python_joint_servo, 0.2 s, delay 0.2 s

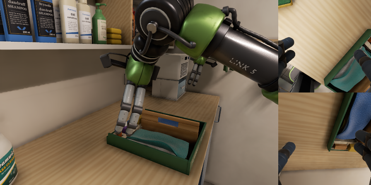R joints 14 -12 128 -22 -87 -117, 428 -318 216, 24 18 -95, -26 96 12, 100, tips 0 -59 146, 12 58 147, -12 57 147. L joints 12 -8 124 36 -84 112, 485 240 228, 28 7 -96, 53 -84 9, 99, tips 0 59 146, 12 -58 147, -12 -58 147. Torso joints 834. Base. Camera 292 553 386, 43 -86 -27, -89 -45 2
right.servo_j([0.247, -0.207, 2.231, -0.389, -1.516, -2.045])
right.gripper.move(0.100)
right.move_thumb(0.000, -0.059, 0.146)
right.move_index(0.012, 0.058, 0.147)
right.move_middle(-0.012, 0.057, 0.147)
left.servo_j([0.203, -0.138, 2.162, 0.632, -1.463, 1.957])
left.gripper.move(0.099)
left.move_thumb(0.000, 0.059, 0.146)
left.move_index(0.012, -0.058, 0.147)
left.move_middle(-0.012, -0.058, 0.147)
torso.move(0.834)
base.move(0.000, 0.000, 0.000)

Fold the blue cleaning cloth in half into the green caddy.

right.servo_j([0.253, -0.199, 2.226, -0.396, -1.501, -2.063])
right.move_thumb(0.000, -0.059, 0.145)
right.move_index(0.012, 0.058, 0.146)
right.move_middle(-0.012, 0.058, 0.146)
left.servo_j([0.255, -0.144, 2.164, 0.654, -1.477, 1.928])
left.gripper.move(0.100)
left.move_thumb(0.000, 0.059, 0.145)
